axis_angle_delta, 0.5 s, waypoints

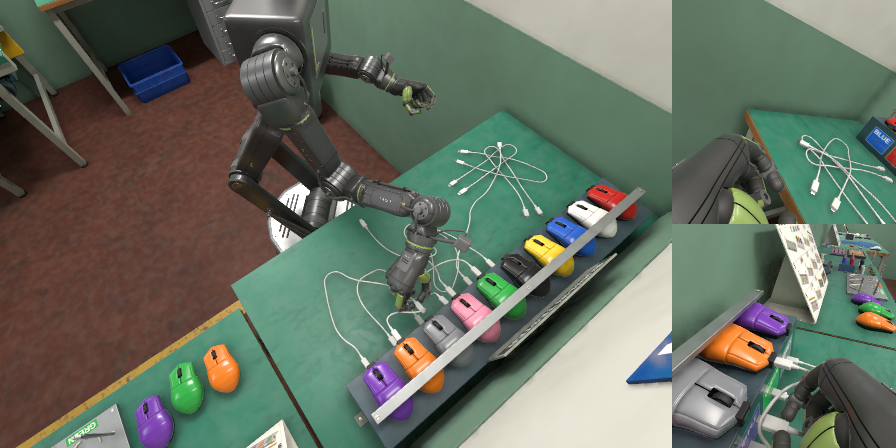R 402 -556 100, 35 -40 -85, -71 -70 4, 2, tips 18 34 106, 18 58 108, 6 45 63, -10 43 56, -22 42 51. L 401 72 95, 50 -72 -47, -82 -57 0, 10, tips 17 -29 106, 17 -65 108, 6 -43 74, -10 -40 66, -21 -39 59. Base. Camera 292 -774 855, -12 47 -87, 99 16 -5

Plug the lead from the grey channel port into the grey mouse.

right position: 1.1 -1.0 0.1; rotation: -0.64 0.38 0.67 0.2; gripper: 0.0; thumb: 0.0 0.7 -0.3; index: 0.1 -0.6 -0.4; middle: 0.0 0.0 0.0; ring: 0.0 0.0 0.0; little: 0.0 0.0 0.0
left position: 0.0 0.0 0.0; rotation: 0.51 -0.86 -0.01 0.1; gripper: 1.0; thumb: 0.0 0.1 0.0; index: 0.0 0.0 0.0; middle: 0.0 0.0 0.0; ring: 0.0 0.0 0.0; little: 0.1 0.0 -0.1
base: 0.0 0.0 0.0
